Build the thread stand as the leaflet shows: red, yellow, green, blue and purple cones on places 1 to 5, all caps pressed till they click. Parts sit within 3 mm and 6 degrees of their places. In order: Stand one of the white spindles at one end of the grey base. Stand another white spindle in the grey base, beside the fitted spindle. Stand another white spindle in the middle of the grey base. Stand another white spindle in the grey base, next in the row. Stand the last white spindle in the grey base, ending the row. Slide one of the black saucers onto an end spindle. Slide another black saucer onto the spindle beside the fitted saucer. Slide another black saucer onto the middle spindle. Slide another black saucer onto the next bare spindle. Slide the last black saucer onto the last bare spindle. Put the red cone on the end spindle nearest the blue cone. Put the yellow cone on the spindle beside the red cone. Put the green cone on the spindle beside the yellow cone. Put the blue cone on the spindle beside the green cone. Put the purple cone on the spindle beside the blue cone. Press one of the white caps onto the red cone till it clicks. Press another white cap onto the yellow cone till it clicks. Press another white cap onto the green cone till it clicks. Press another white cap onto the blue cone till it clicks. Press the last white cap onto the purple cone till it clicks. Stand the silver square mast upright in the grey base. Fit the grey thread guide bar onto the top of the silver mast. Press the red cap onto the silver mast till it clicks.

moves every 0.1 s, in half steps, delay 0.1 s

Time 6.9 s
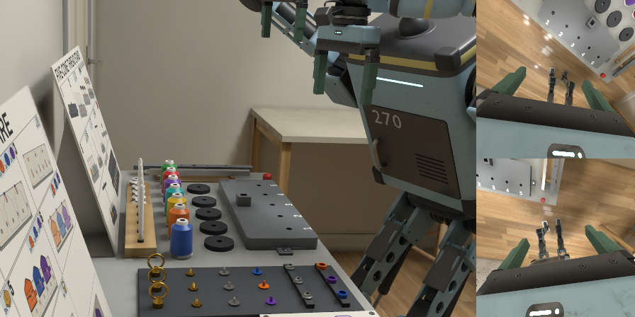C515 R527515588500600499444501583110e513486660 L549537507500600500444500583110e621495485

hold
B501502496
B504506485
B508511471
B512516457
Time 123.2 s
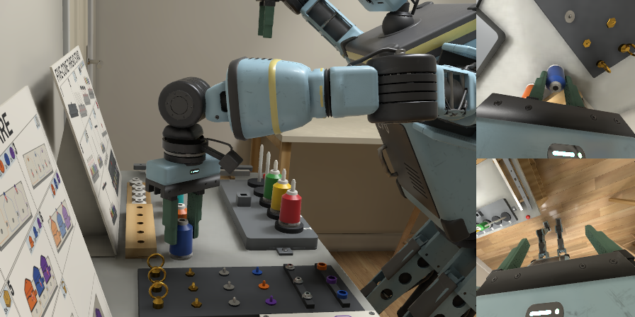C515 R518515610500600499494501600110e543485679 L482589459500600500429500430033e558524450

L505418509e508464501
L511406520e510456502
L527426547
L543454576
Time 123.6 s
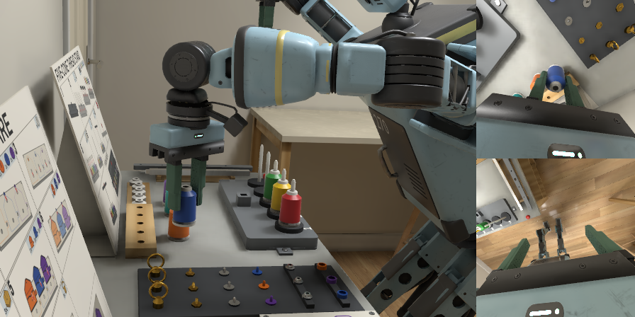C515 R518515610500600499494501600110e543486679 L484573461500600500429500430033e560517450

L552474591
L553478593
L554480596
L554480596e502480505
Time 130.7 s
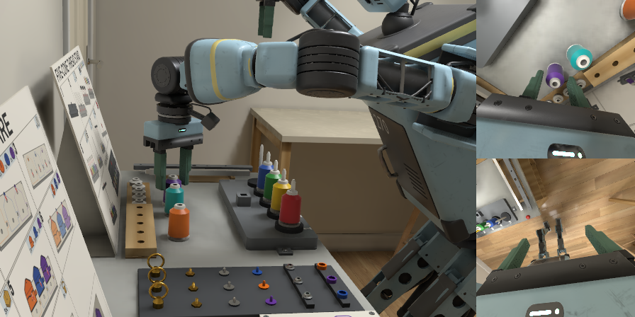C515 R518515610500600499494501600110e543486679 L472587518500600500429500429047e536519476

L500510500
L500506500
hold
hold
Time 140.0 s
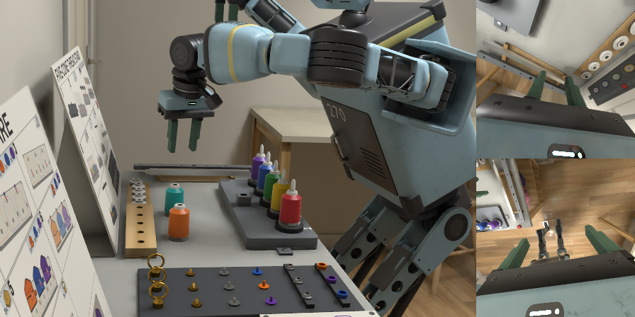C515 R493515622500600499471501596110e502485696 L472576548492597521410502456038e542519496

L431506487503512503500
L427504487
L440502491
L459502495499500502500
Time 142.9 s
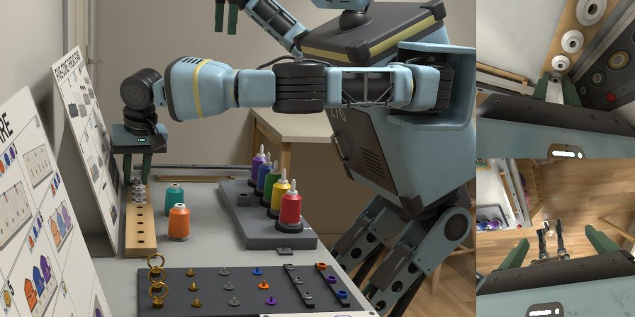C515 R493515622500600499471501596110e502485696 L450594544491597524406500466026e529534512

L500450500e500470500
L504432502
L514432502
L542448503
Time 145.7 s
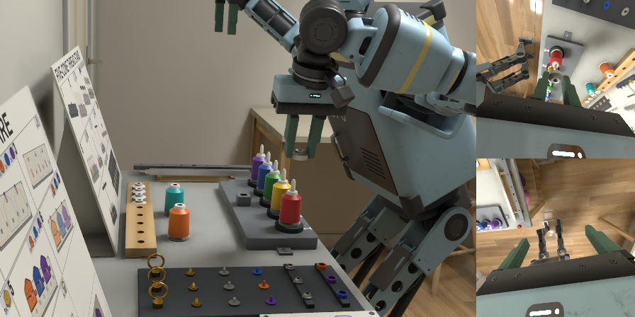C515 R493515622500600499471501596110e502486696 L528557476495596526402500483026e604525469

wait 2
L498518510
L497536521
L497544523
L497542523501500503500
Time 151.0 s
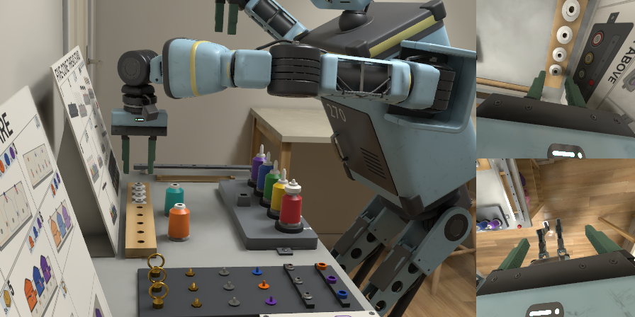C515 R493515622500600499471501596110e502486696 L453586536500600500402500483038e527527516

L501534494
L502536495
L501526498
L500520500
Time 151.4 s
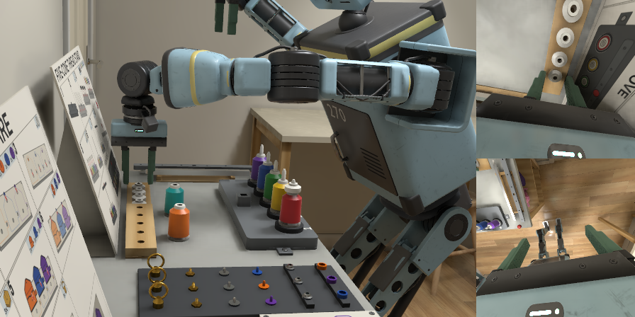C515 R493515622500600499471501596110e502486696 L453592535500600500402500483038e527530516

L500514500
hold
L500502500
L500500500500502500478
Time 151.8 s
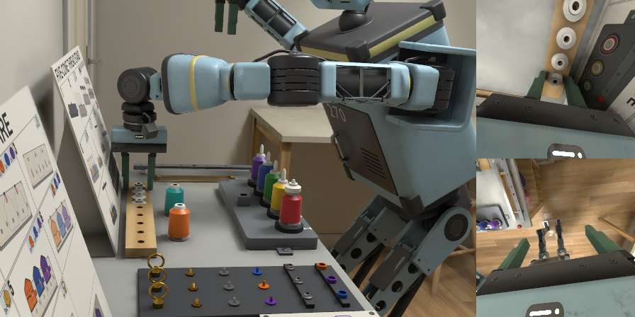C515 R493515622500600499471501596110e502486696 L453595535500600500402500483038e527531516

hold
hold
hold
L500496500
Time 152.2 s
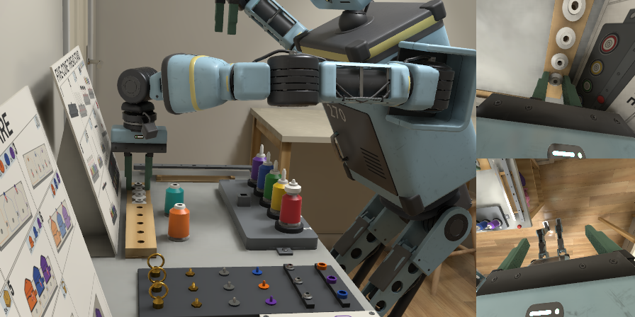C515 R493515622500600499471501596110e502486696 L453595535500600500401500483027e527531516

L503476499
L511452494e509466484
L538444478
L567448462
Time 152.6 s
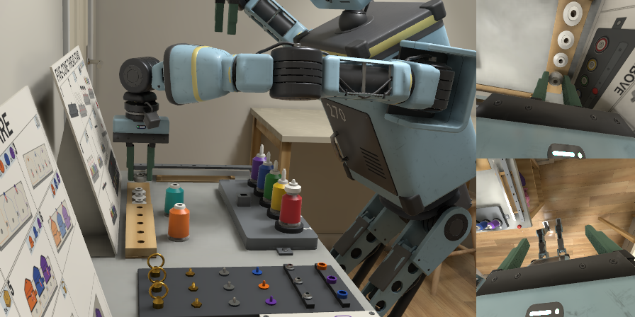C515 R493515622500600499471501596110e502485696 L455588534500600500401500484027e528528514

L582456453
L587460451
L590464450
L590464450
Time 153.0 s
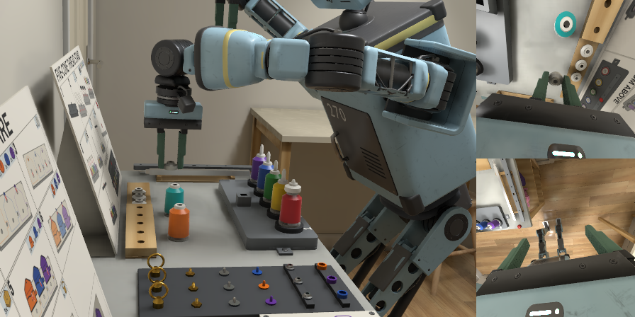C515 R493515622500600499471501596110e502485696 L473578524499600500401499483027e542520496

L590462450
L590462450e580480448
L590462450
L590464450
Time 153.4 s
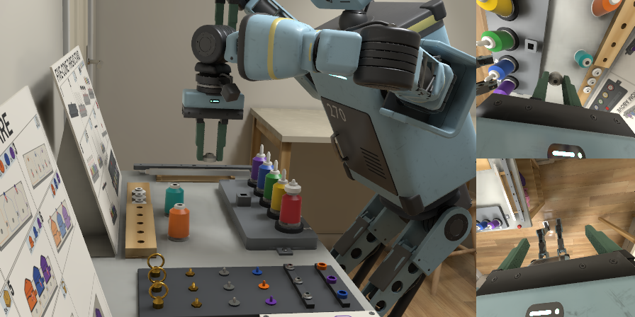C515 R493515622500600499471501596110e502486696 L495569512499600500401499483027e565515479

L590464450
L588464449
L583464451
L576468457
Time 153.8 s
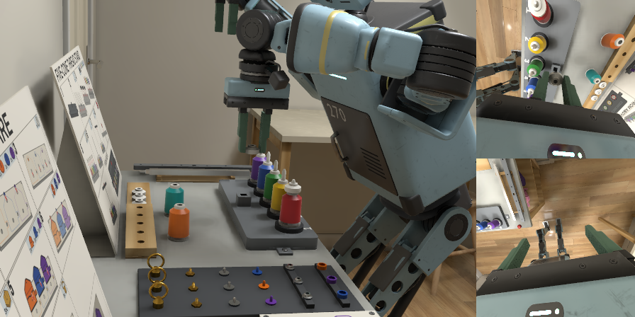C515 R493515622500600499471501596110e502486696 L512562503499600500401499483027e580516473

L558476469
L537484479
L521492487
L512494492
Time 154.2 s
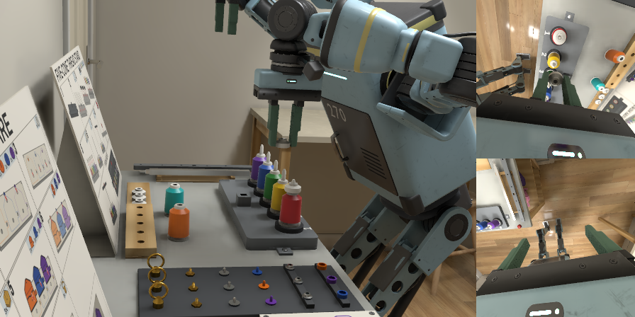C515 R493515622500600499471501596110e502486696 L523558497500600500401500484027e593519470

L506496496
hold
hold
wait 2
L500520500
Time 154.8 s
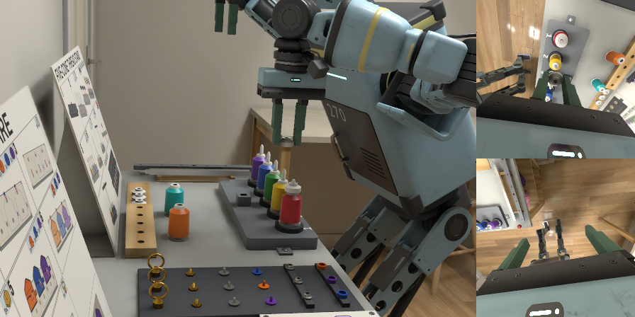C515 R493515622500600499471501596110e502486696 L525557496500600500401500483027e595519470

L500540500
L503548499e512510497
L503544499
L500534500499500502500
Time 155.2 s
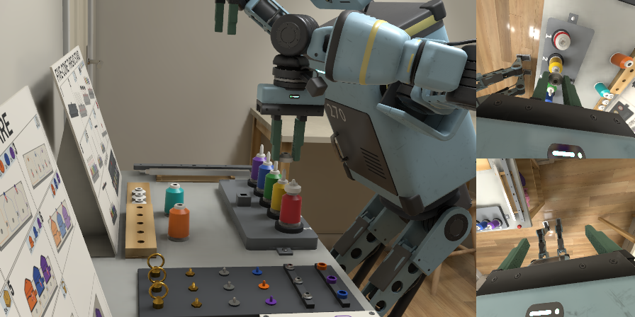C515 R493515622500600499471501596110e502486696 L525565496500600500401500483027e596521469

L500528500
L500524500
L500522500
L500520500
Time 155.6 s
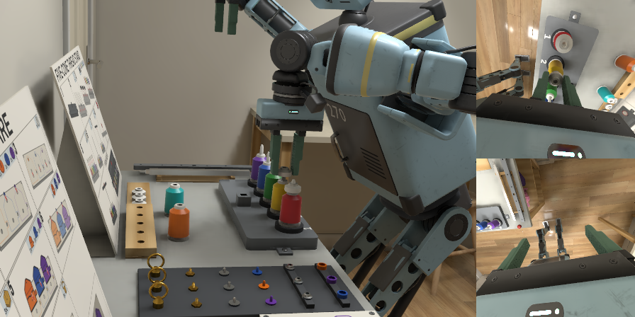C515 R493515622500600499471501596110e502486696 L525571496499600500401499484027e597523469

L500516500
L500514500
L500516500
L501518498
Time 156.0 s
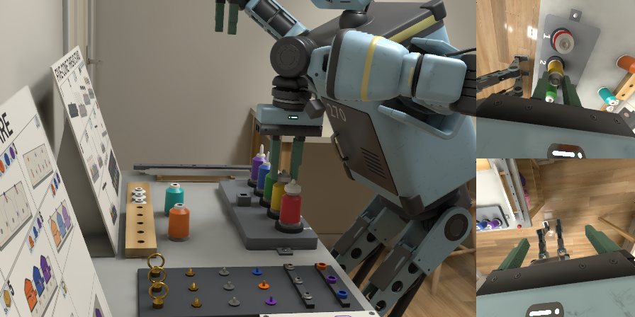C515 R493515622500600499471501596110e502486696 L525573496499600500401499484027e597524469

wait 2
L501512498
L501508498
L501506498
L501504498500498500511
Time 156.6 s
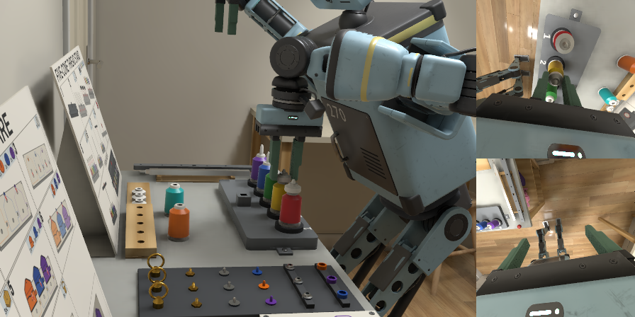C515 R493515622500600499471501596110e502486696 L525573496499600500401499484027e597524469

L501502498
L500502500500500500500
hold
L500496500
L498476499
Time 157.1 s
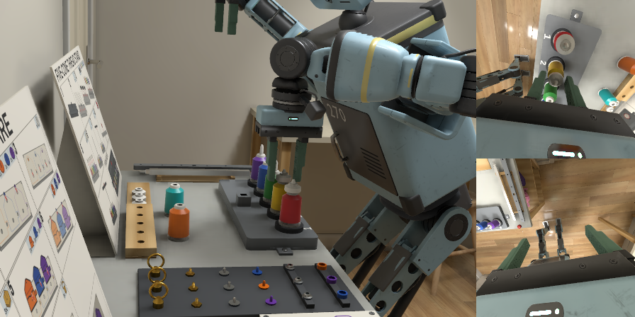C515 R493515622500600499471501596110e502486696 L525574496499600500401499483038e597524469

L492456503
L465456515
L435472528e430468515
L418496538e413468523
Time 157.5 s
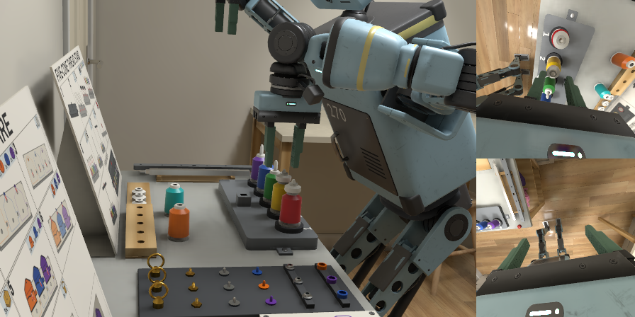C515 R493515622500600499471501596110e502486696 L522566497499600500401499483038e593521470

L410516541e409480528
L410526541e407490533
L410528541
L410530541500500500500
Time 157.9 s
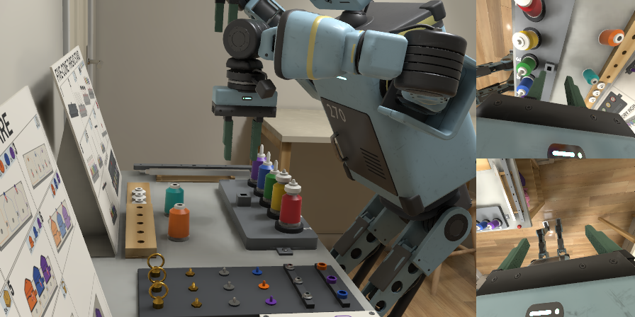C515 R493515622500600499471501596110e502486696 L502568506500600500401500483038e573516476

L410530541
L408530540
L410530541
L411532539
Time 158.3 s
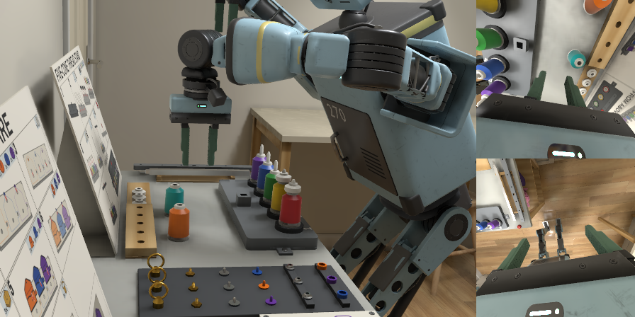C515 R493515622500600499471501596110e502486696 L482574514501600500401501483038e553518486

L412536540
L418538536
L430536530
L449528521
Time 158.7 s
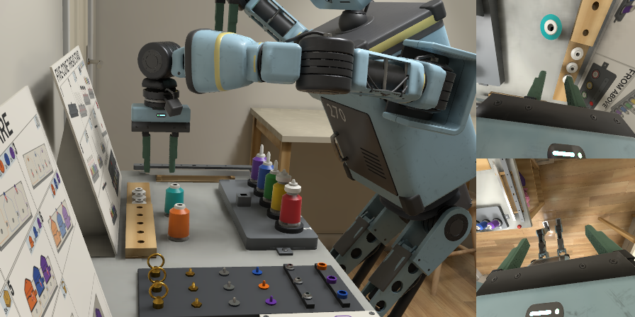C515 R493515622500600499471501596110e502486696 L463581523501600500401501483038e537523501

L468518514
L480510506
L488506503
L494504504
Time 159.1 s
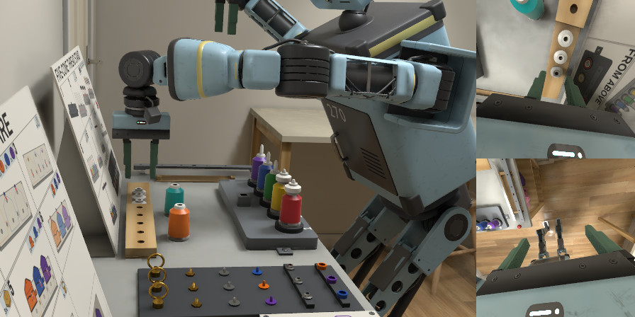C515 R493515622500600499471501596110e502486696 L455586526500600500401500483038e530526511

L497502501
hold
hold
hold
L503518499
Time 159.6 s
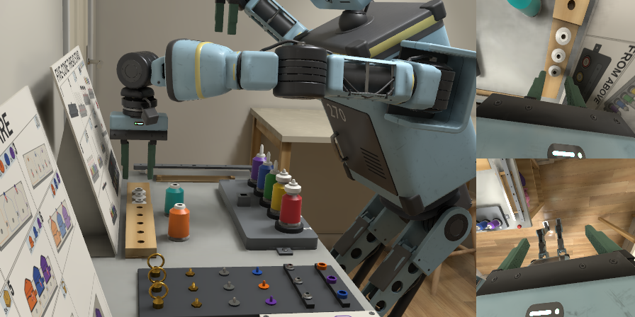C515 R493515622500600499471501596110e502486696 L454586527500600500401500483038e530527512

L503536497
L503538497
L501526498
L500518500
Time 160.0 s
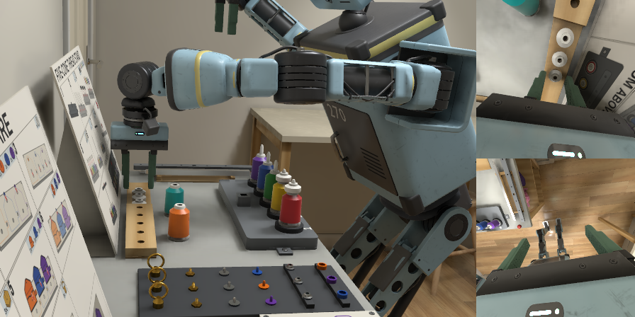C515 R493515622500600499471501596110e502486696 L455592526500600500401500483038e530530511

L500512500
L500508500
hold
hold
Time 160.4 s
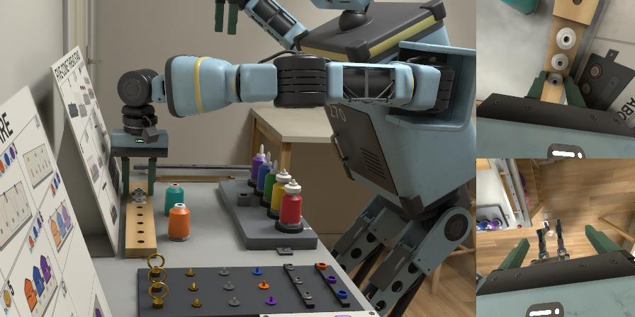C515 R493515622500600499471501596110e502486696 L455595526500600500401500483038e530531511

L500498500500498500478
hold
L500500500
hold
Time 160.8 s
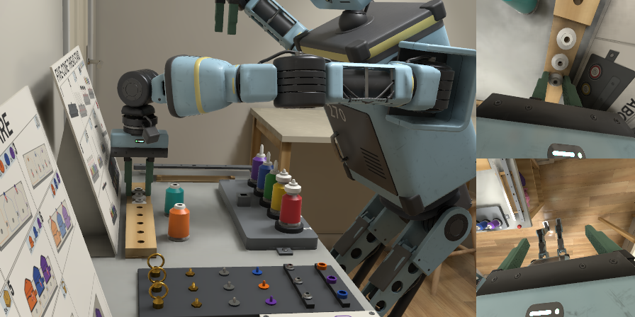C515 R493515622500600499471501596110e502486696 L455595526500600500402500482027e530531511

L500496500
L503474499e503478497
L512452499
L541442492
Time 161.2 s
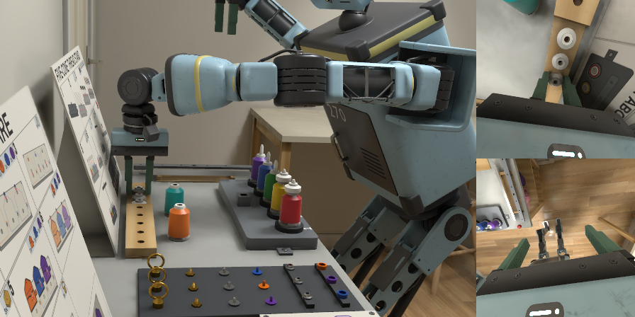C515 R493515622500600499471501596110e502485696 L455593526500600500402500482027e530529511

L573444484
L591448477
L597454477
L599456478
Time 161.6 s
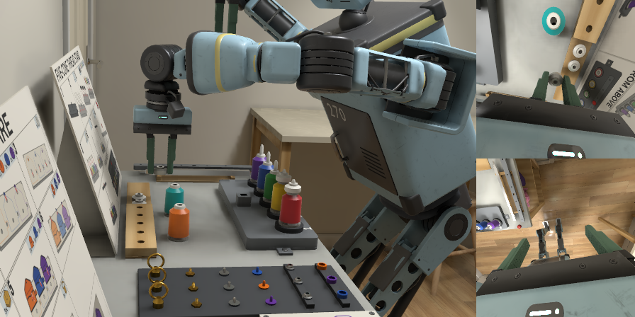C515 R493515622500600499471501596110e502485696 L468581523499600499402499482027e541521497

L599456478
L597458477e581478446
L597458477e582478453
L597456477
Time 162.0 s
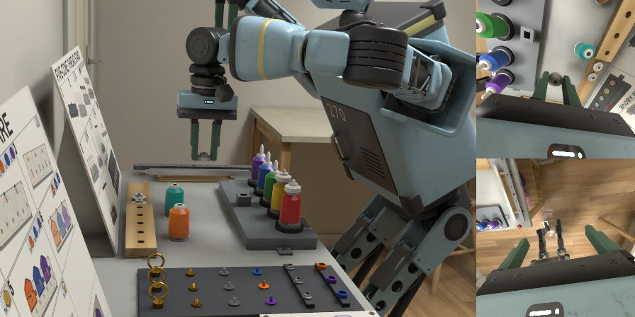C515 R493515622500600499471501596110e502486696 L490571519499600500402499482027e559515483

L597456477
L593460478
L585464481
L563472486
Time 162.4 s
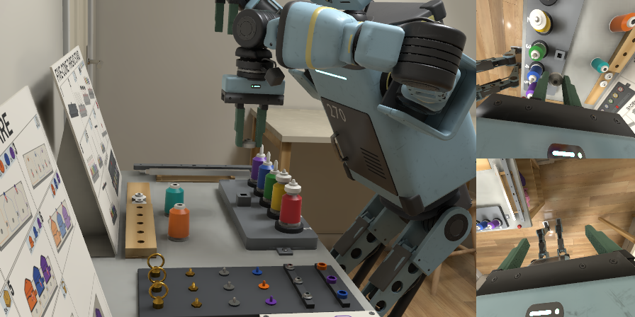C515 R493515622500600499471501596110e502486696 L511562514499600500402499482027e577514475

L542482490
L525488493
L514492498
hold
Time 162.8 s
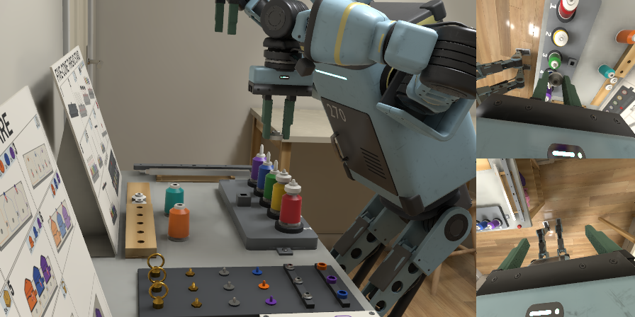C515 R493515622500600499471501596110e502486696 L521558512500600500402500482027e586515472

hold
hold
hold
hold
L501520498
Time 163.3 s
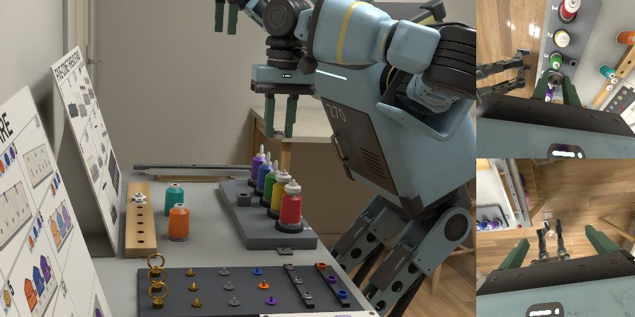C515 R493515622500600499471501596110e502486696 L522557512500600500402500482027e587515472

L500538496e506510496
L500546496e509510495
L499544497
L501536498
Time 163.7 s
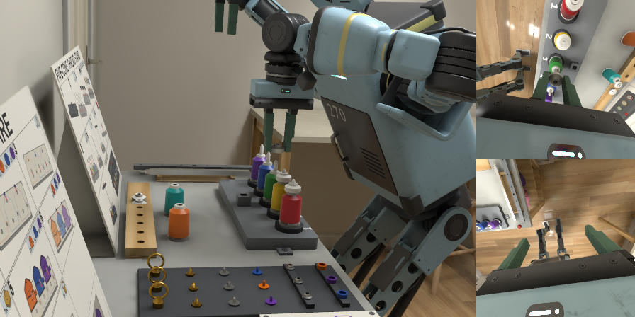C515 R493515622500600499471501596110e502485696 L522565511500600500402500482027e587517471

L501526498
L500522500
L500522500
L500520500
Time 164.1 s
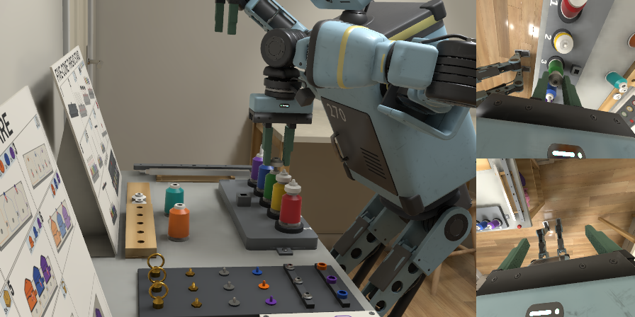C515 R493515622500600499471501596110e502486696 L522571511500600500402500482027e588519471

L500516500
L500514500
L500516500
L501516498500500500500
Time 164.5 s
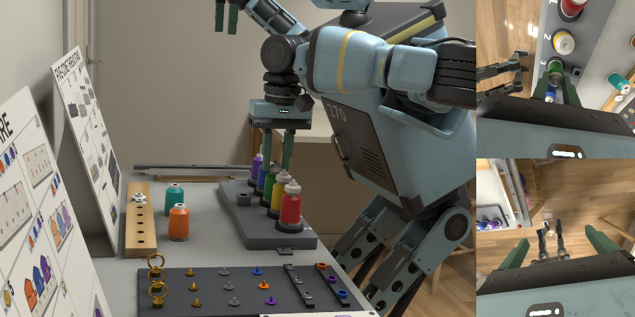C515 R493515622500600499471501596110e502485696 L522573511499600500402499482027e588520471

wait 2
L501510498
L501508498
L501504498
L501502498500500500511
hold
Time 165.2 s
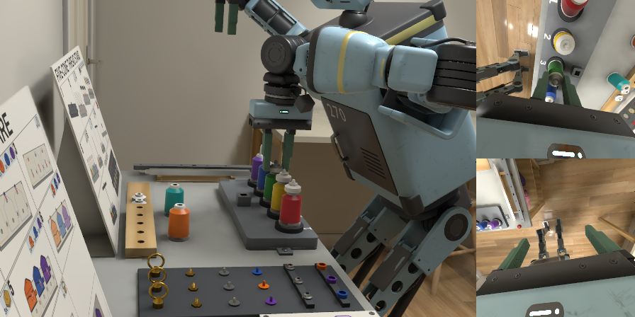C515 R493515622500600499471501596110e502486696 L522573511499600500402499482028e588521471

L498500499
hold
L500494500
L500474500
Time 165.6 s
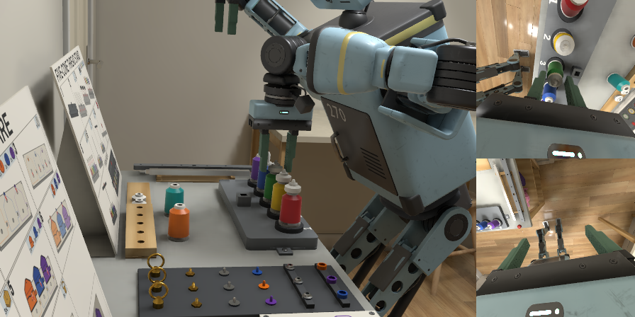C515 R493515622500600499471501596110e502486696 L522574511499600500402499482038e588521471

L493454501
L460456506e464474513
L426472509e433472523
L405496513e416478531
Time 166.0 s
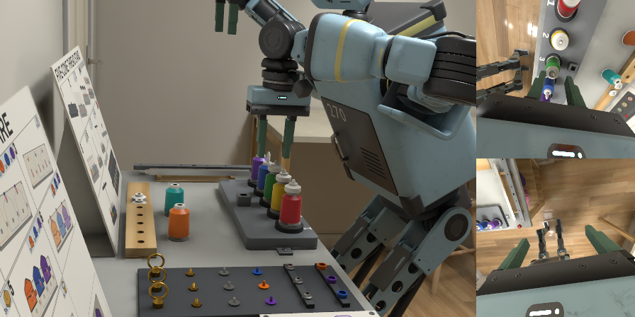C515 R493515622500600499471501596110e502485696 L519566511499600500402499482038e585517472

L399516512e412490536
L399526512500502500500e415496539
L399528512
L399530512
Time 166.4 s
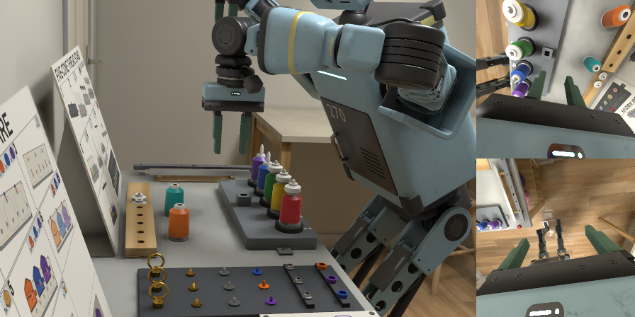C515 R493515622500600499471501596110e502485696 L497568514500600500402500483038e566514479

L399532512
L399532512
L401534511
L412542511
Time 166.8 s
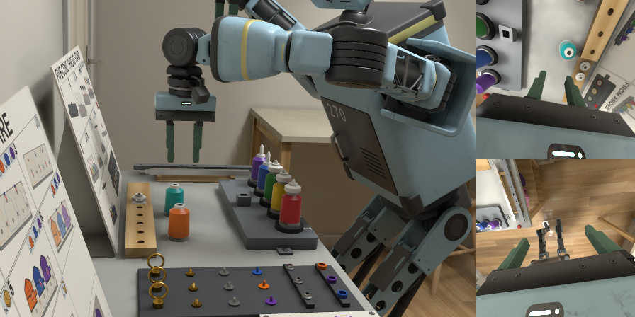C515 R493515622500600499471501596110e502485696 L472575517500600501401500483038e543519495

L426548509
L447542505
L469532502
L482522501
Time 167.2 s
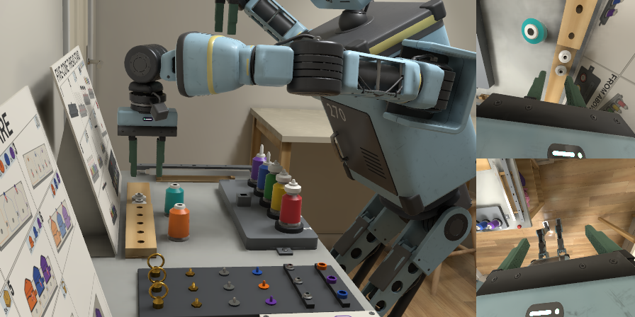C515 R493515622500600499471501596110e502485696 L459583518500600501401500483038e534524505

L489514500498500499500
L494506499
L497502501500500500500
L500502500
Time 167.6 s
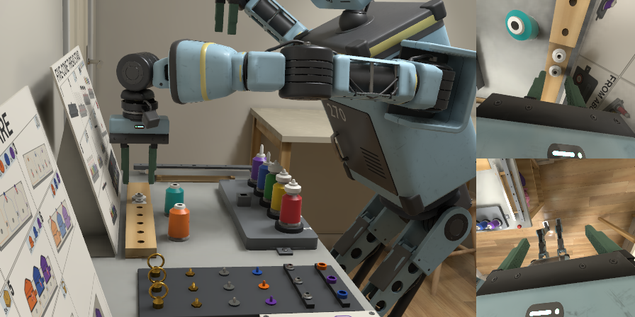C515 R493515622500600499471501596110e502485696 L456586518501600500401501483038e532527508

hold
hold
hold
L503518499
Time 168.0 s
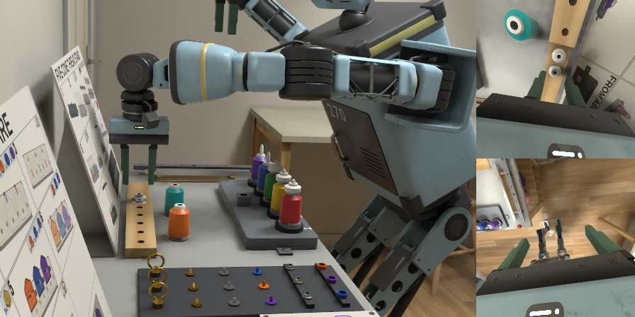C515 R493515622500600499471501596110e502485696 L456586518500600500401500483038e532527508

L504534500
L503536499
L501526498
L500520500
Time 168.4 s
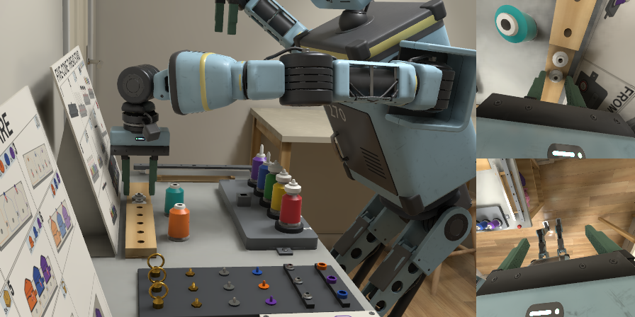C515 R493515622500600499471501596110e502485696 L456592518501600500401501483038e532529507

L500514500
hold
hold
L500500500500500500478
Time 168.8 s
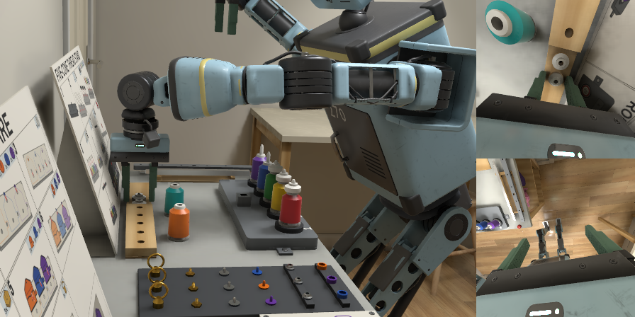C515 R493515622500600499471501596110e502485696 L456595518500600500401500483038e532531507

hold
hold
hold
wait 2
L500496500
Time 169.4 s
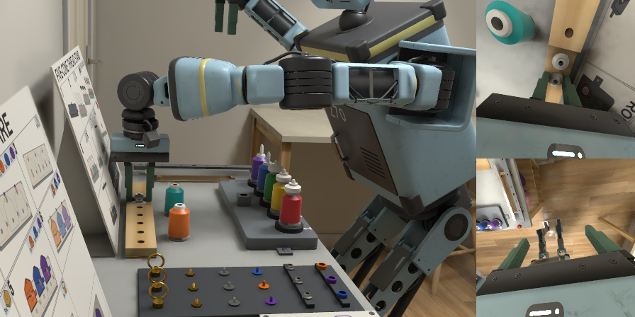C515 R493515622500600499471501596110e502485696 L456595518500600500401500483027e532531507

L502474501
L508450501
L531434503e525452467
L557430505
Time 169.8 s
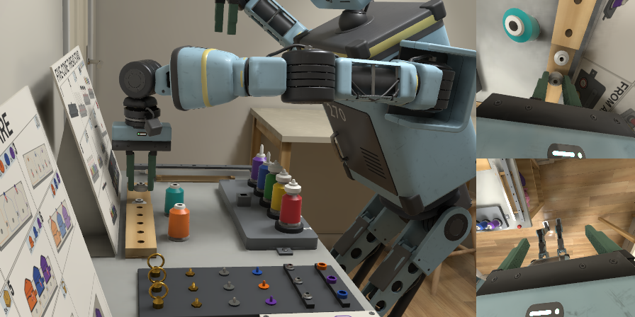C515 R493515622500600499471501596110e502485696 L458588518500600500401500483027e533528506

L577434510
L587444510
L594454511
L597460512
